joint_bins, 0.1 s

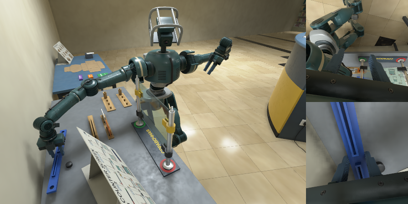R joints 50 82 -67 33 101 -77 -45, 262 -776 50, -2 0 -100, 12 99 0, 35. L joints 128 82 -91 130 141 -99 -50, 237 243 339, -16 -40 -90, 94 -35 -1, 56. Torso joints 361. Base. Camera 996 -573 721, -76 39 -52, 45 89 0

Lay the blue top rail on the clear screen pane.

139 131 133 136 115 118 135 1 128 128 128 128 128 128 128 130 128 128 128 128
